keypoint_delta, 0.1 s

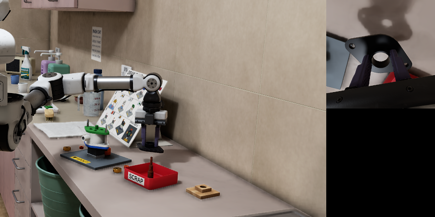R -22 435 1697, 1 100 0, 99 -1 -15, 35. Base. Camera 1434, 1 18 98, 100 -6 0

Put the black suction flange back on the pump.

R487453502534501495464501505
